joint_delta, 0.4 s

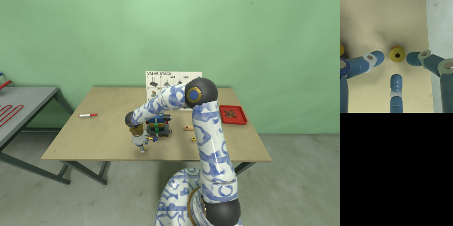R joints -8 42 49 110 -43 48 -55, 360 315 56, 0 0 -100, -72 70 0, 35, tips 0 -27 146, 21 12 145, -21 12 145. Torso joints 569. Base. Head 0 48. Camera 19 151 732, 67 0 -74, 0 -100 0

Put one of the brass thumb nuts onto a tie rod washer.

R475526465509464459528506t500499501i503502501m497502501 B500500500
